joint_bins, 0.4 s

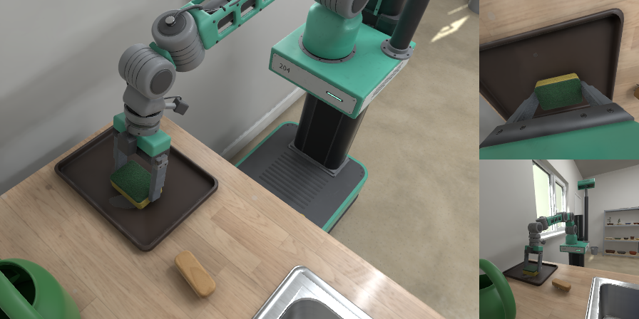R joints 5 23 54 30 -2 57 -3, 712 -50 30, 26 0 -97, 0 100 0, 94. Torso joints 542. Camera 972 395 748, -49 -36 -79, -64 76 6

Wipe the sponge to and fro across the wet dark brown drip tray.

119 136 121 124 132 130 133 218 128
